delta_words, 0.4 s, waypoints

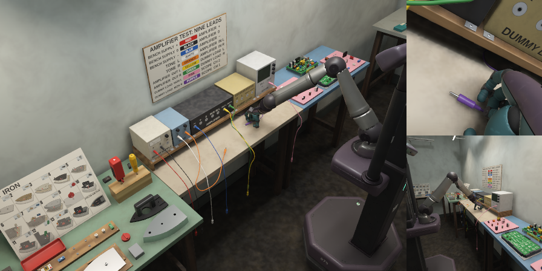R 192 1317 1600, -8 99 -10, -50 5 86, 24, tips 16 20 107, 16 75 107, 6 43 74, -10 40 66, -21 39 59. Base. Camera 2113, -4 65 76, 100 6 0

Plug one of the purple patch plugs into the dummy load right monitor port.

R right 5 down 1 near 13 tipnear 2 ccw 1 tipleft 3 close 24t503523493i504478493m500500495r500500495l501501496 B500500500
